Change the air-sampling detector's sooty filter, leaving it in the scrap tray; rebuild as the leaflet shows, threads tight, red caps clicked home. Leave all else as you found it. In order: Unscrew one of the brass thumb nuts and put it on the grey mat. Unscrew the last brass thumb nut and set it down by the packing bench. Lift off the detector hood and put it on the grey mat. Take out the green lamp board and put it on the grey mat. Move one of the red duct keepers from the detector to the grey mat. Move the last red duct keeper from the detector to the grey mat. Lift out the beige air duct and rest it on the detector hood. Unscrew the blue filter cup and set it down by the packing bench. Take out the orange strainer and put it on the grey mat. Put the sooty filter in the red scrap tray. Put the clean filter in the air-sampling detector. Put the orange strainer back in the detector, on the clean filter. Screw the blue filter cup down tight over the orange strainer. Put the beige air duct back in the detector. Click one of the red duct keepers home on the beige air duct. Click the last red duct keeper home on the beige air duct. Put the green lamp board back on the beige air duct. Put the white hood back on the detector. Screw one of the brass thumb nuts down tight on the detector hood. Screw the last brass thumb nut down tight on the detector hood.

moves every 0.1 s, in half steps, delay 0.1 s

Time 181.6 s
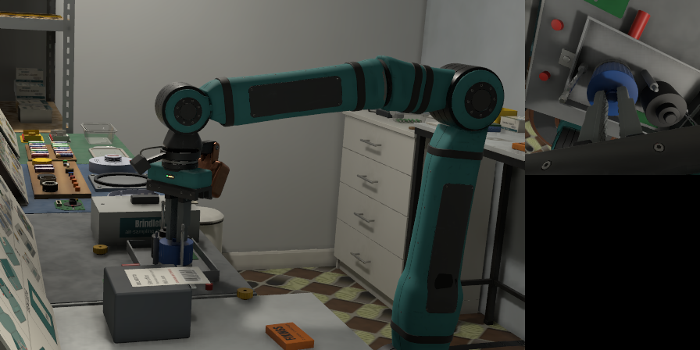C510 R468593593500600500431500573013

hold
hold
hold
hold
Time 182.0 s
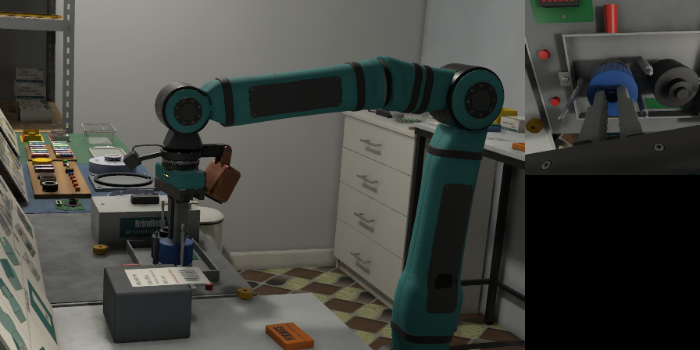C510 R468593593500600500451500587013

hold
R502498501500454500512
R502498501500408500500
R502496501500370500500
R502494501500358500500
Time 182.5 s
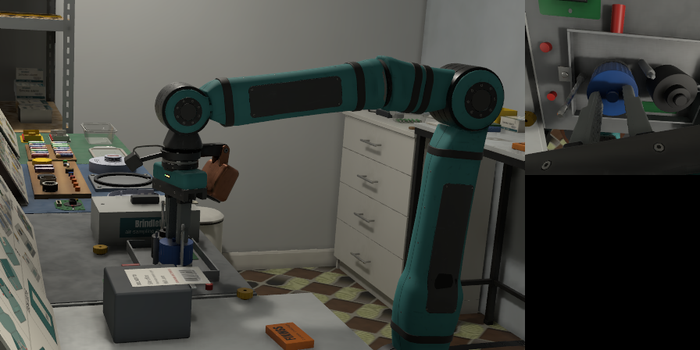C510 R468593593500600500428500570025

R503496500500354500500
R502496499500354500500
R502498499500354500500
R502498500500354500500
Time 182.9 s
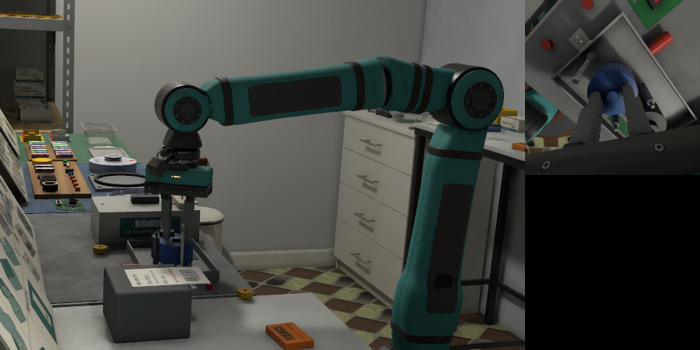C510 R468592593500600500400500494025

R502498500500354502500
R502498501499352502500
R502498501499354502500
R501498501500354500500
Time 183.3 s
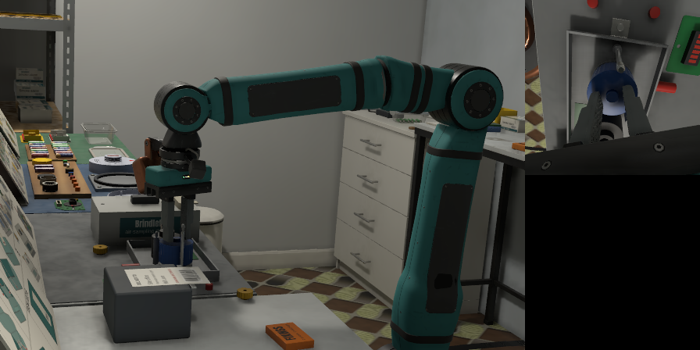C510 R468592593500600500437500422025

R501498502500354500500
R503498501500354500500
R502498502500354500500
R502498500500354500500
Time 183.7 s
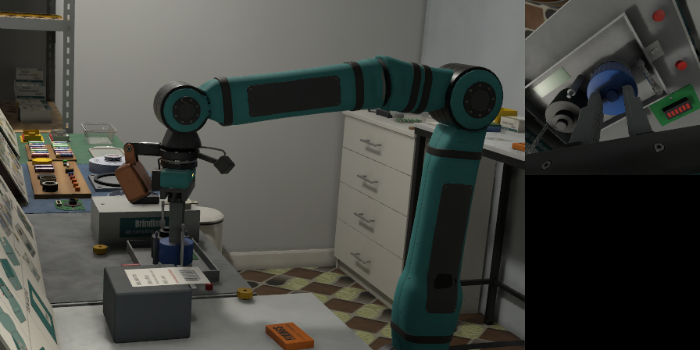C510 R468592593501600500516500401025

R502498501500354500500
R502498501500354500500
R502498501500354500500
R501498502500352500500
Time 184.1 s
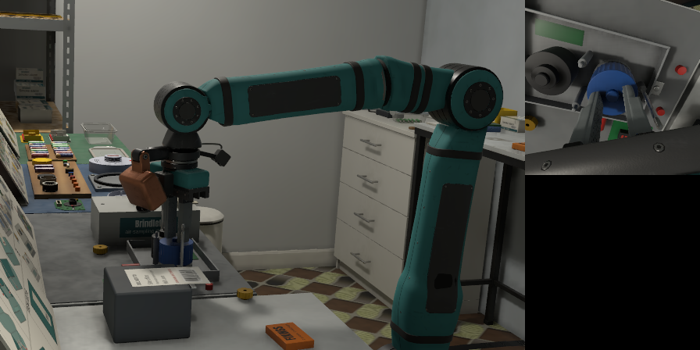C510 R468592593500600501584500445025

R503498501500352500500
R502498501500354500500
R502496500500354498500
R500496500500354498500
